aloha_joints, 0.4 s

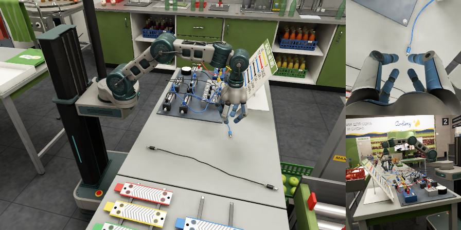R joints 45 -38 43 58 -1 79 20, 666 -177 962, -1 0 -100, 89 -45 -1, 40, tips 0 -30 158, 29 0 158, 0 29 158, -30 0 157. Torso joints 567. Base. Camera 563 -1046 1584, -13 80 -59, 99 16 -1
[0.783, -0.660, 0.759, 1.007, -0.010, 1.384, 0.357, 0.25, 0.000, -0.030, 0.158, 0.029, 0.000, 0.158, 0.000, 0.029, 0.158, -0.030, 0.000, 0.157, 0.567, 0.000, 0.000, 0.000]

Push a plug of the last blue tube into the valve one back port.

[0.746, -0.593, 0.821, 0.973, -0.007, 1.344, 0.517, 0.25, 0.000, -0.030, 0.158, 0.029, 0.000, 0.158, 0.000, 0.029, 0.157, -0.030, 0.000, 0.157, 0.567, 0.000, 0.000, 0.000]
